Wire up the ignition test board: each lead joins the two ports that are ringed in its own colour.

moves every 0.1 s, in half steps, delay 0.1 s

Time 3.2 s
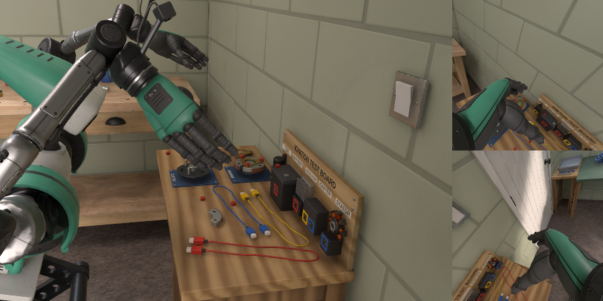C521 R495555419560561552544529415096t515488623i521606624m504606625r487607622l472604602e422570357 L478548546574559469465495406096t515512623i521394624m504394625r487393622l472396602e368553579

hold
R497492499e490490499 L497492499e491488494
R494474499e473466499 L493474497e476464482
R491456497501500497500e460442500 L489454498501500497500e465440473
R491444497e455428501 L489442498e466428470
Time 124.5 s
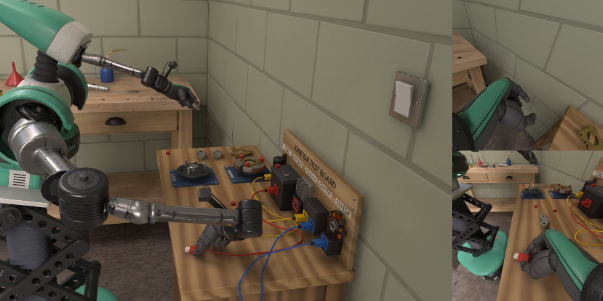C521 R487644464444582507512501599004t515533624i516560625m506543572r490540563l479539557e432597434 L470613668567571478470499405015t514474624i515432625m507457574r490459566l478461560e347564665

R505462504500534500500t501512496i502488496m500500497e470476469
R512462511500548500500m500500497r500500497l500500498e461472463
R521462517502554499500t501514496i502486495m500500497r500500497l500500498
R528468524502558499500t502517494i503483493m500500497l500500498
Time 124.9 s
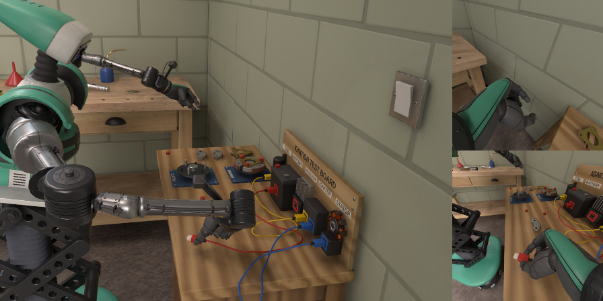C521 R489636466446582518533501594005t515532624i516560626m506544569r490540560l479540554e427592428 L470613668567571478470500405015t514474624i515432625m507457574r490459566l478461560e347564665

R533474531502558499500t502520493i503480492m500500497r500501498l500501498
R535480534502558499500t503523491i504478491m500500497
R535484534502560499500t503526489i505476489r499501499
R535488534502560499500t503528488i505473487m500501498r499501499l500501499
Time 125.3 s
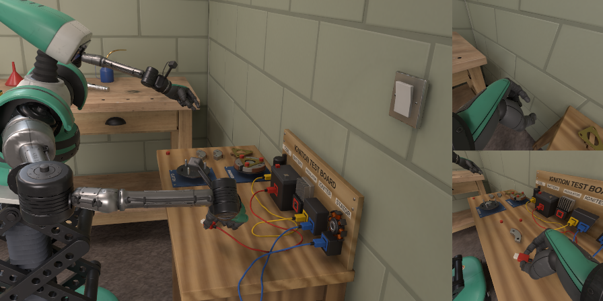C521 R496631473459582539569499573004t515533624i516560625m506544565r491541558l479541552e418588422 L470613668567571478470500405015t514474624i515432625m507457574r490459566l478461560e347564665

R537492533500558500500
R538496535500558500500r500501499
R538498535499560498500r500501499
R536498536499560498500
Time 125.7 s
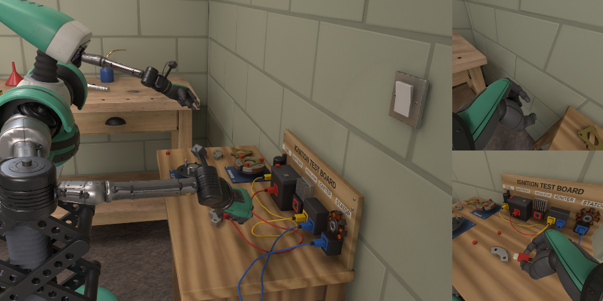C521 R506629481482582554595499532004t515533624i517560625m506545563r490542556l478542551e412584419 L470613668567571478470500405015t514474624i515432625m507457574r490459566l478461560e347564665

R537498538501558497500
R537500538501558497500
R537504538499558498500
R542504537499560498500t505527488
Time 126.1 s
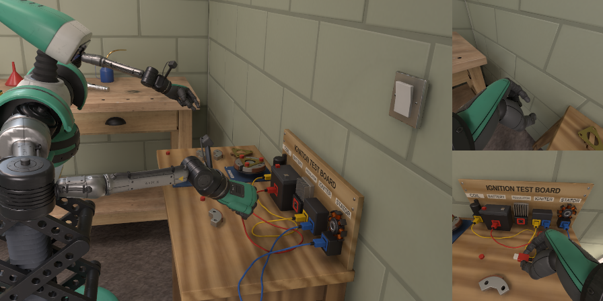C521 R513629488504582557600499496004t514533624i517560625m506545563r490542556l478542551e413585419 L469613668567571478470500405015t514474624i515432625m507457574r490459566l478461560e347564665

R543504536499560498500
R542506534498560497500e563532540
R542508534498560497500
R544508533498562497500
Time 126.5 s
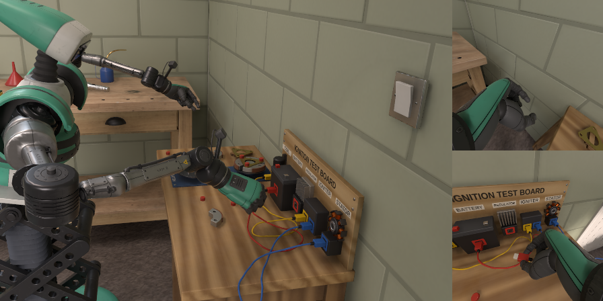C521 R522630495527582550589498455004t515534623i517560625m506545563r490542556l478542551e423591425 L470613668567571478470500405015t514474624i515432625m507457574r490459566l478461560e347564665

R545510532497562499500
R542514527497560499500
R537516523497560499500
R532514519497558499500e559520593
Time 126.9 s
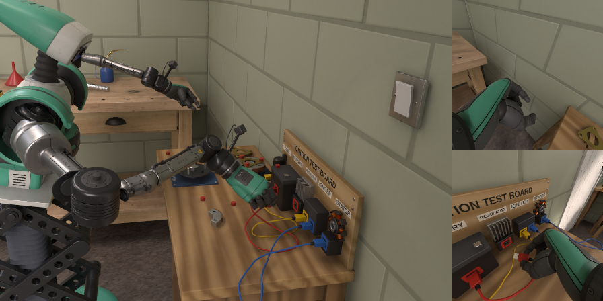C521 R532632502547582534562496422004t515534623i517560625m506545563r490542556l478542551e438599440 L470613668567571478470500405015t514474624i515432625m507457574r490459566l478461560e347564665

R525512517498554501500t506527488e551510591
R518510512498544501500t505524490i503475489
R513508508498534501500t505521492i503478491m500500499r500501499
R505504504497518499500t503513496i501486495
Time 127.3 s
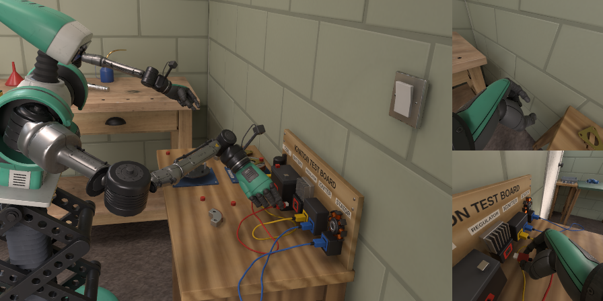C521 R539634504556582514529496404004t516533624i517560626m506545563r490542556l478542551e449603458 L470613668567571478470500405015t514474624i515432625m507457574r490459566l478461560e347564665

Rt503512496i498487495
R499500498500502500500i495486495
Ri499487495
hold
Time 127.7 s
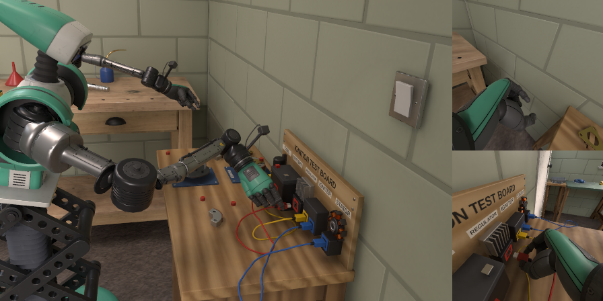C521 R539635505557582508521495402005t518533624i516560626m506545562r490543555l478542551e450603463 L470613668567571478470500405015t514474624i515432625m507457574r490459566l478461560e347564665

hold
hold
hold
Rt500512497i502487496
